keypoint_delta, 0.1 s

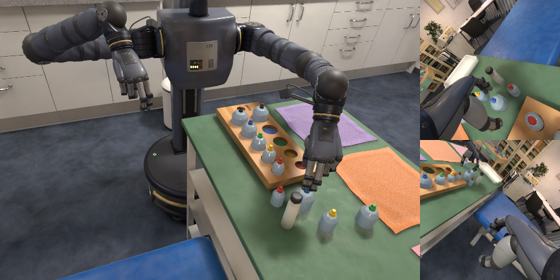R -171 427 692, -1 100 0, 54 0 -84, 57, tips 15 11 124, 24 83 125, 6 83 125, -10 40 66, -21 39 60. L 269 505 507, 0 100 1, 16 -1 99, 67, tips 15 -6 124, 24 -88 125, 6 -88 125, -10 -40 66, -22 -39 59. Base. Camera 600, 3 63 78, 100 -5 0

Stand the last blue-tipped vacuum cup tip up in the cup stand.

R500500500498500504502500496t500499500i500501500m500499500r500500500l500500500 L503514480501501499505500499t500501500i500500501m500500500r500500499l500500499 B500500500
